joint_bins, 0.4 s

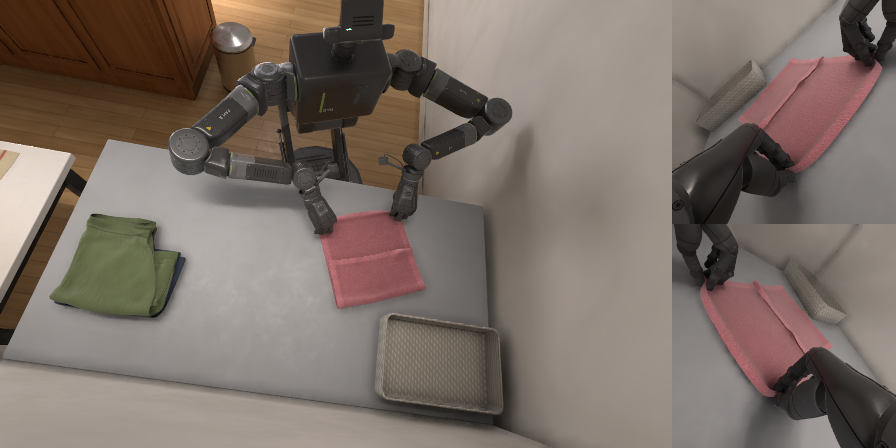R joints 107 52 -111 131 -135 57 -108, 447 -123 18, 5 3 -100, 91 41 6, 0, tips 15 38 125, 22 53 126, 6 53 125, -13 47 121, -27 49 109. L joints 93 53 -96 130 44 -64 66, 453 124 18, 6 -3 -100, -93 37 -6, 0, tips 15 -37 125, 22 -51 126, 4 -54 126, -13 -47 121, -28 -49 110. Torso joints 188. Base. Camera 813 -310 1039, -33 20 -92, 25 96 12

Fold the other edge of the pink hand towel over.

143 128 139 122 159 134 127 0 128 128 128 128 128 128 128 128 128 128 128 128 128 128 128 146 129 136 120 159 126 125 0 128 127 128 128 129 127 128 129 128 128 128 128 128 128 128 129 128 128 128
